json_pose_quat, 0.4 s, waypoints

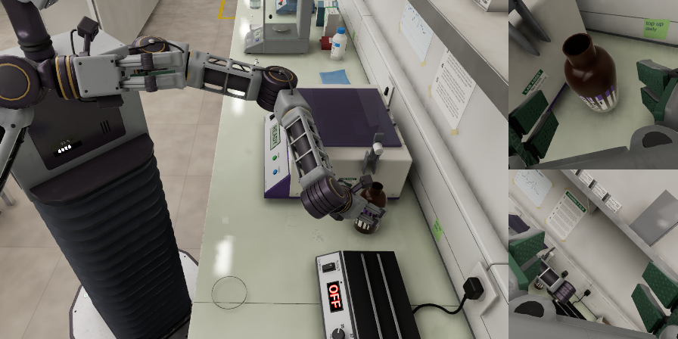R 451 92 574, 43 90 -7, 84 -37 41, 112. L 649 459 125, 5 77 -64, 100 -8 -2, 105. Camera 935 -202 857, -54 51 -67, 69 72 -1
{"right": {"position": [0.451, 0.092, 0.574], "rotation": [0.234, -0.525, -0.510, -0.640], "gripper": 0.112}, "left": {"position": [0.649, 0.459, 0.125], "rotation": [0.293, -0.668, -0.611, -0.307], "gripper": 0.105}}

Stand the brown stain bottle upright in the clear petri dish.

{"right": {"position": [0.450, 0.092, 0.573]}, "left": {"position": [0.652, 0.511, 0.080], "rotation": [0.290, -0.668, -0.613, -0.306]}}
